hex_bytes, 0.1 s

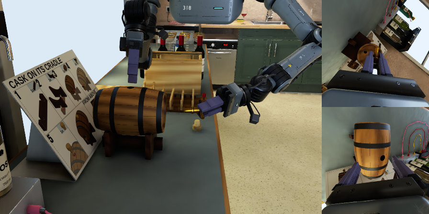R -85 241 890, -5 86 -50, 9 -49 -86, 92. L 123 331 827, -89 20 -41, 2 -88 -47, 17. Base. Camera 464, 0 36 93, 100 0 0

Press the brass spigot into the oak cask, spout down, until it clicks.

74A7D082580A8138360517FB7E182F8687D4732FFF800800800
